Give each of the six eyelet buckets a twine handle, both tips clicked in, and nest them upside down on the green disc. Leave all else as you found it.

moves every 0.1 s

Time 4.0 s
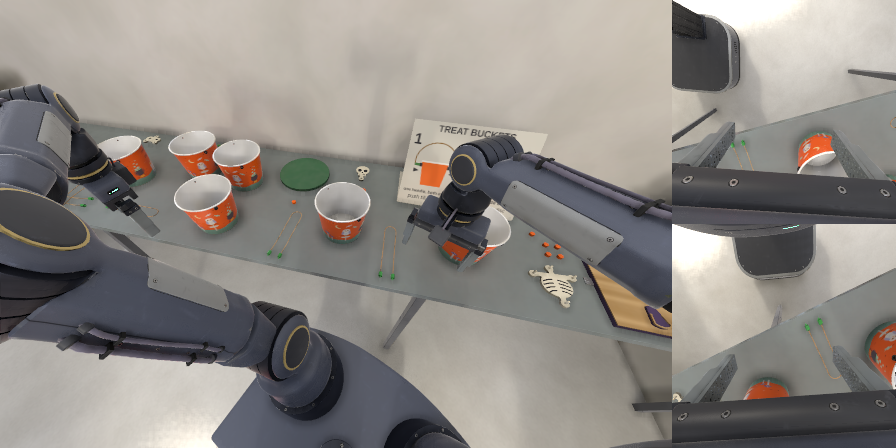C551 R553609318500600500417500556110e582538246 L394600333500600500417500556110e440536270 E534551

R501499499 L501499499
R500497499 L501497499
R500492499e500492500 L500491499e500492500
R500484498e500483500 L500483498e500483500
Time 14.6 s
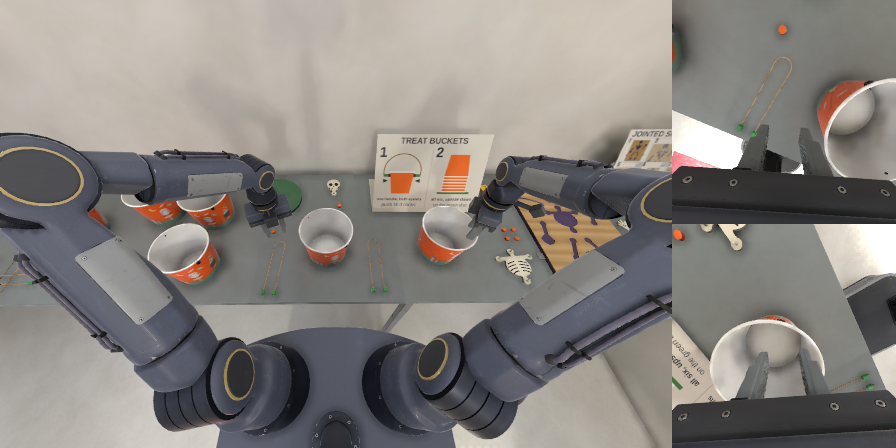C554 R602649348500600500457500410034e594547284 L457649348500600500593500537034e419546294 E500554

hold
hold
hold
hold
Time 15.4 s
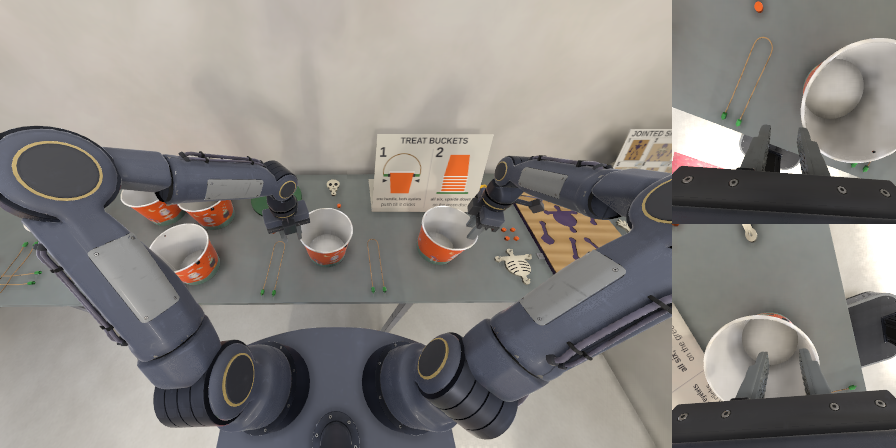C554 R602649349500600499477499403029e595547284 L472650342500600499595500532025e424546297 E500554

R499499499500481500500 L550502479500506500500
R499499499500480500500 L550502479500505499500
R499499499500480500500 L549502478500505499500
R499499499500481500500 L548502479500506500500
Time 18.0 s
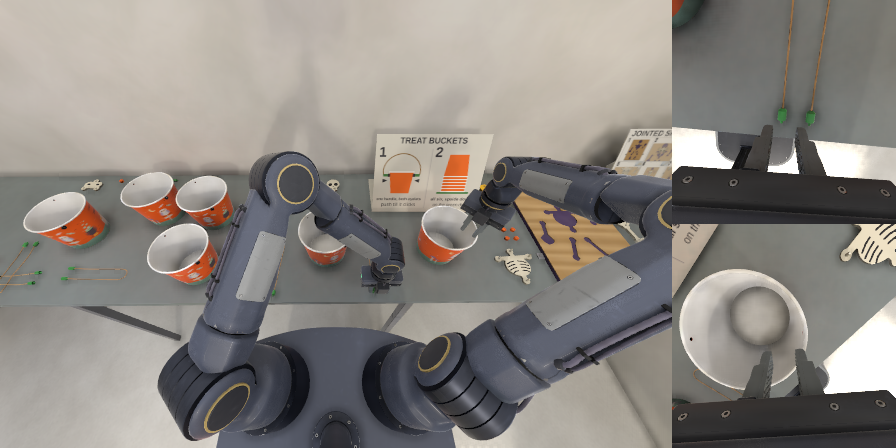C554 R601649349500600500574500432025e599549282 L533685317500600500600500503025e480568319 E500554

R498499499501485500500 L496519512
R498499499501480500500 L496523512
R498499499500480500500 L498518507500500500475
R499499498500480500500 L499510502
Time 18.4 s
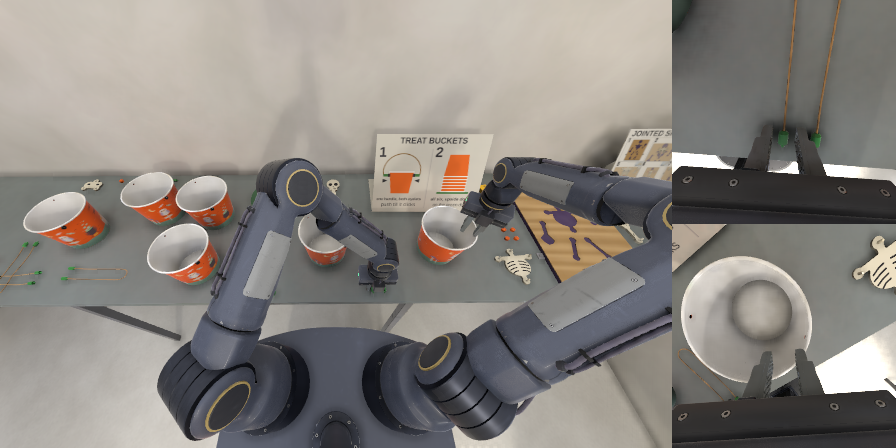C554 R601649349500600500589500455025e600550281 L532693321500600499600500502025e481574322 E500554

R499499499500482500500
R499499499500488500500 L499500500501500500500
hold
hold
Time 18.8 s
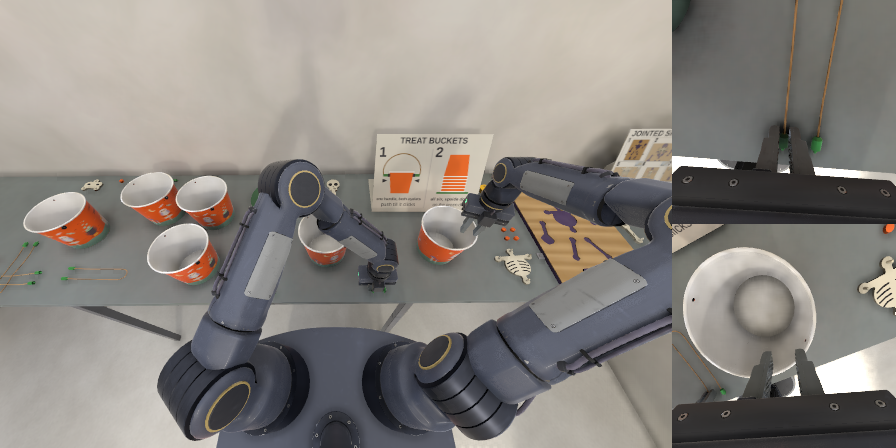C554 R600649349500600500595500468025e601550281 L532694322500600500600500502010e481575322 E500554

hold
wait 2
R480503488500497500500 L493481500500498500500
R460507478500495500500 L485465501500494500500
R449508472500493500500 L477462501500488500500
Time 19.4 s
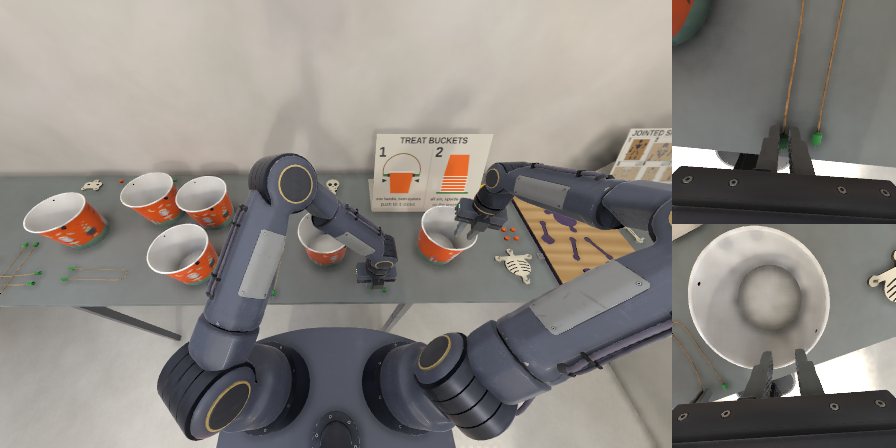C554 R593651345500600500596500471025e599548280 L529687322500600500600500505010e477569320 E500554

R450509473500493500500 L473470502500484500500
R452509474500494500500 L472475503500482500500
R452509474500494500500 L471476503499481500500
R452509473500493500500 L470477503499481500500
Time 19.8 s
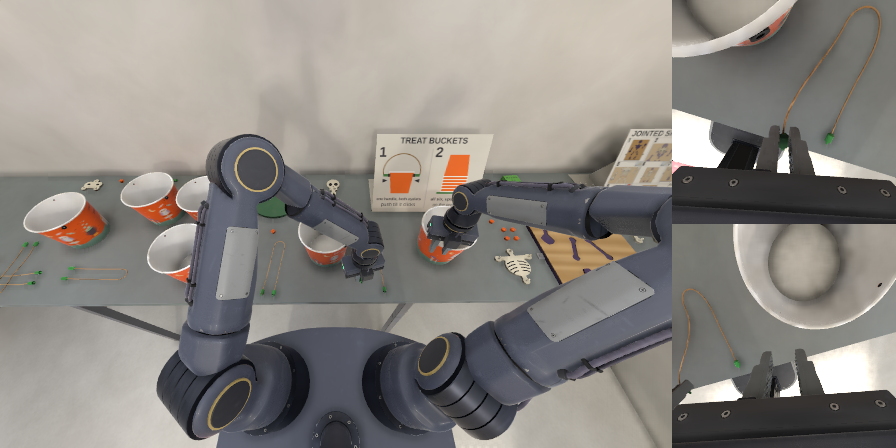C554 R573655334500600500598500480025e595545279 L518676323500600500596500530010e466559316 E500554

R451509472500493500500 L468478504500481500500
R450509472500493500500 L468479504500481500500
R451510473500493500500 L467479504500481501500
R457515477500493501500 L468480503500481501500
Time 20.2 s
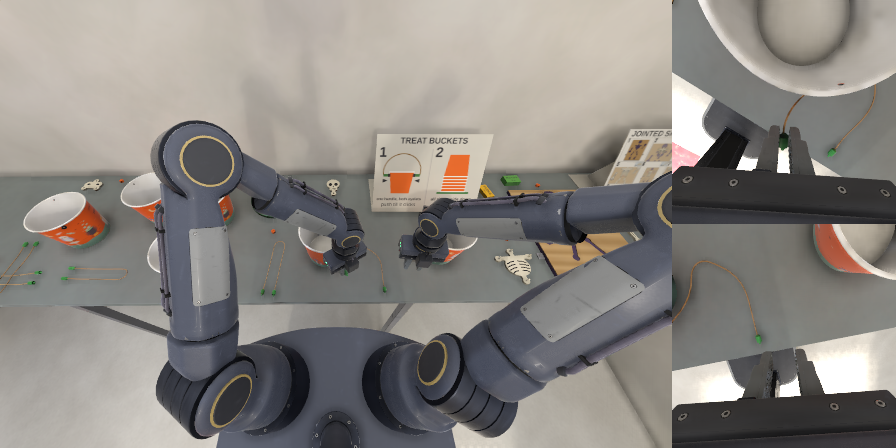C554 R554659323501600500599499490025e590544283 L506667325500600500584500554010e454551311 E500554

R463521479500493501500e492512532 L467480503500481500500
R474530485500494500500 L468481503500481500500
R483540490500494500500 L467480504500481500500
R492549495500493501500 L467480504500481500500
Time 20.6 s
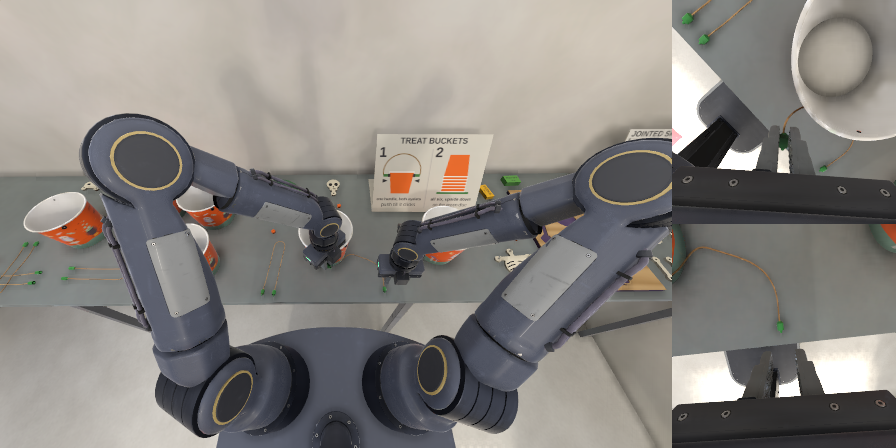C554 R542671317501600500600499499025e586551299 L492659327500600500566499575010e443544302 E500554

R497548498500493501500 L470481503500483500500
R499532498 L481487501500488501500
R500511499 L493495500
hold
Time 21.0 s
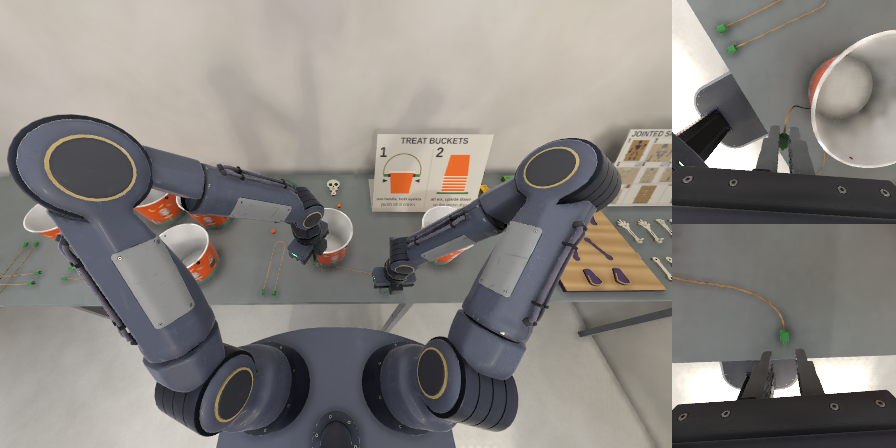C554 R542685316500600499600500506025e583560311 L484654328500600500552500585010e438541296 E500554

hold
hold
hold
hold
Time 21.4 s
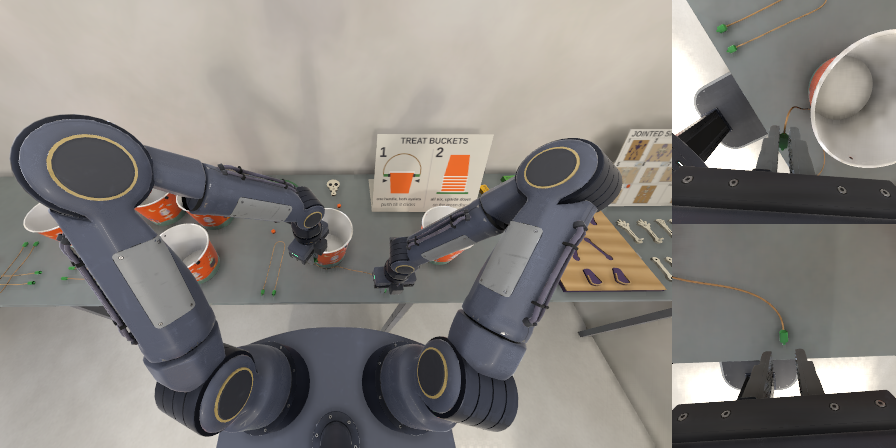C554 R542685317500600500600500505025e583560311 L484654328500600500552500585010e438541296 E500554

R500500500 L500500499
hold
hold
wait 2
R499510507500502500500
